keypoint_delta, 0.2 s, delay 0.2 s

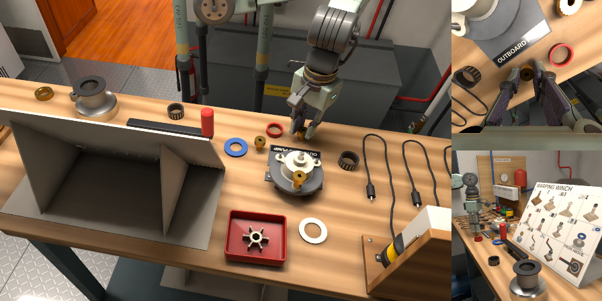R 191 544 527, 0 100 0, -71 0 71, 22. Base. Camera 587, 1 77 64, 100 -2 0

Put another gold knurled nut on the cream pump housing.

R503462474484499515515499484 B500500500
